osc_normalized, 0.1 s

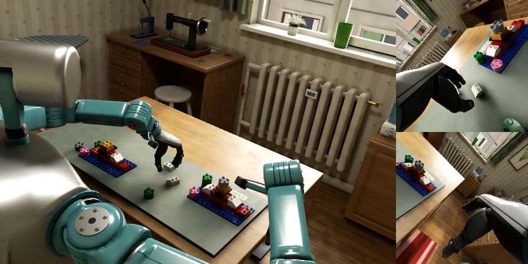R 480 -403 163, 0 0 -100, 100 0 0, 96, tips 15 -12 123, 21 106 124, 4 106 125. L 587 35 76, 0 0 -100, -97 25 0, 44, tips 15 -17 124, 21 -76 125, 4 -76 125. Camera -209 -617 750, 73 50 -47, 61 -79 9

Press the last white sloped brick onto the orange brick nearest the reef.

[0.000, 0.000, 0.000, 0.000, 0.000, 0.000, -1.00, 0.000, 0.000, 0.000, 0.000, 0.000, 0.000, 0.000, 0.000, 0.000, 0.010, -0.035, -0.018, 0.002, 0.003, -0.017, 0.09, 0.000, 0.000, 0.000, 0.000, 0.000, 0.000, 0.000, 0.000, 0.000]
